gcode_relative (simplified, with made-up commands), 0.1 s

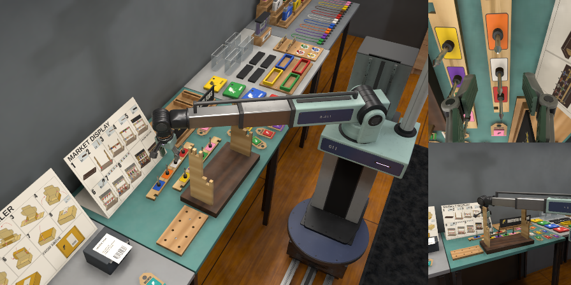R 484 -659 895, -17 -2 -98, 7 -100 0, 56. Base. Camera 1497 107 2148, -64 -35 -68, -48 87 0

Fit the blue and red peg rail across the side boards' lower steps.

G91 G1 X-0.2 Y0.4 Z-11.1
